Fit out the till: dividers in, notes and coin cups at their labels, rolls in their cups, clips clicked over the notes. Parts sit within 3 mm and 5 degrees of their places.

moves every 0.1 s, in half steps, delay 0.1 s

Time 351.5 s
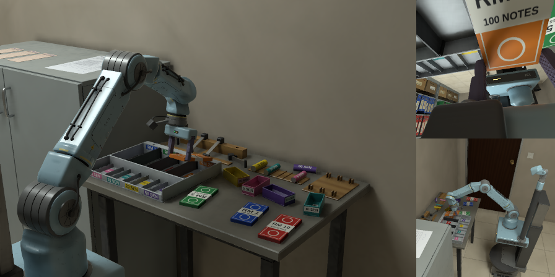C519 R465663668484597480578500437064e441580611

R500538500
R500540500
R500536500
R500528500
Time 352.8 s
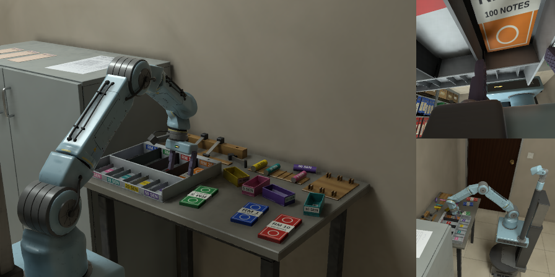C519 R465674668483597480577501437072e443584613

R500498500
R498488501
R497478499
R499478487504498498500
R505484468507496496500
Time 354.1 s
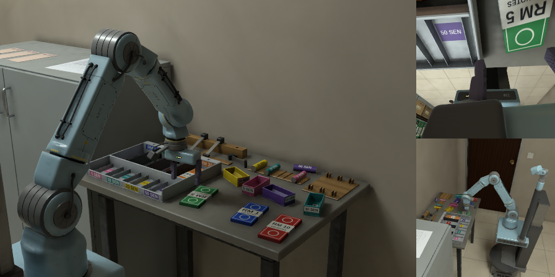C519 R471671634498600500588502452072e440561585

R507524467504496495500
R503524480503498496500
R501518490
R501510497
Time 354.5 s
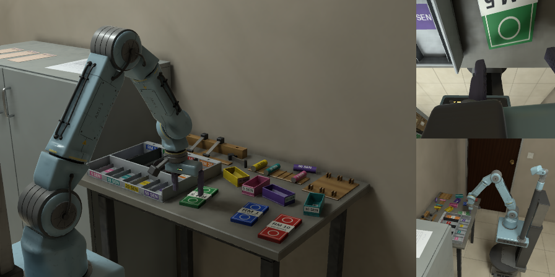C519 R472676627502600504589500455072e441561583

hold
hold
hold
R504514507500498500500
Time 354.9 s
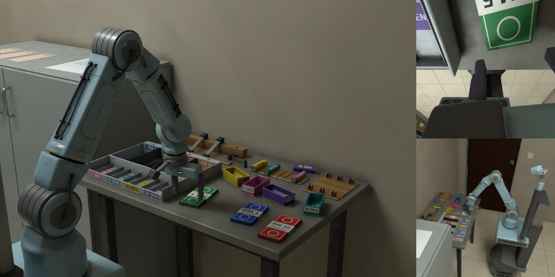C519 R472676627502600504589500454072e441561583

R507526512
R508534510
R506532503
R504524500
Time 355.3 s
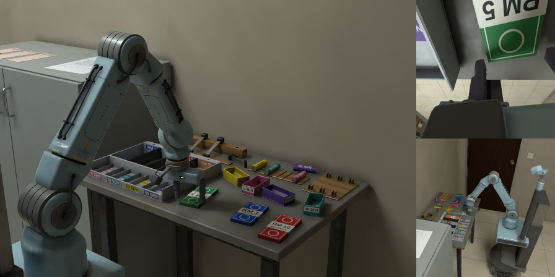C519 R473683629502600504589500455072e445565588

R502512499
R502504499
hold
hold
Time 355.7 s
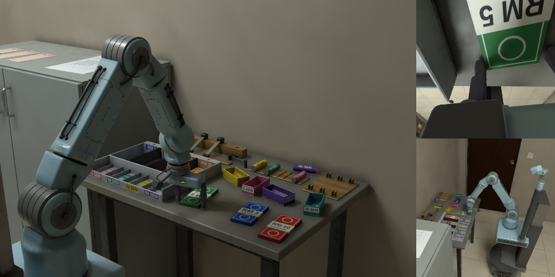C519 R474685629502600504589500455072e446566589

hold
R500498500500500500460
R500500500500500500460
R500500500500500500460
R500500500500500500490
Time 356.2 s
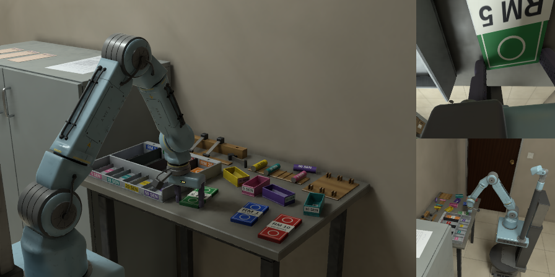C519 R474684629502600504589500455064e446566589

R500500500500500500490
R500500500500500500490
R500494500
R500482500
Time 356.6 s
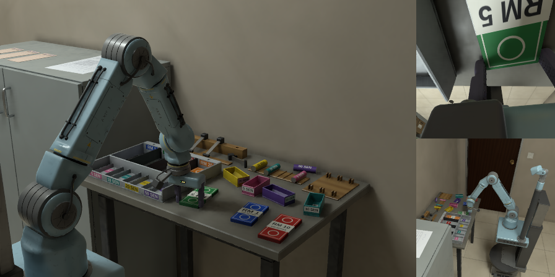C519 R474684629502600504589500455064e446566588

R500462500
R498440501
R497422506
R492410511498500501500
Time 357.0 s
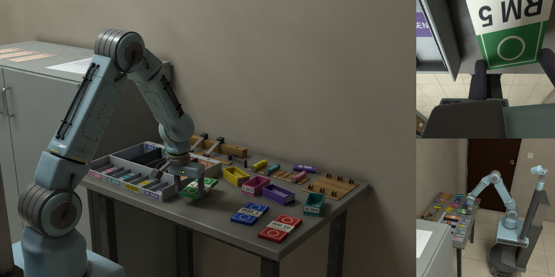C519 R473672629502600504589500455064e441560582

R488416520496502502500
R481434528496502502500
R475458539496504505500
R469480551496504505500
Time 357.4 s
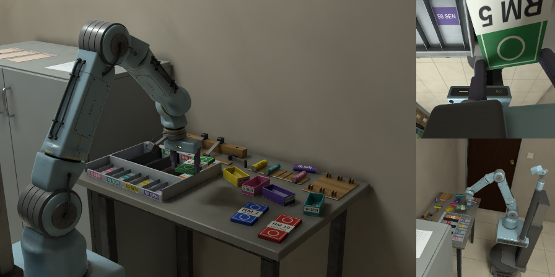C519 R469657636499600501588501453064e434557580

R460496565494506506500
R452500579492508507500
R447500586491508505500
R446500589489508506500
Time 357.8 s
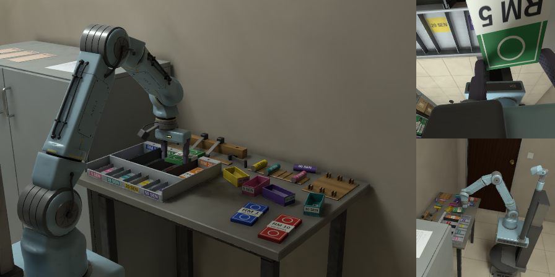C519 R458657654495600494585501448064e433562591

R445500587490508508500
R446500589492508507500
R445500587492508507500
R445500587489508506500
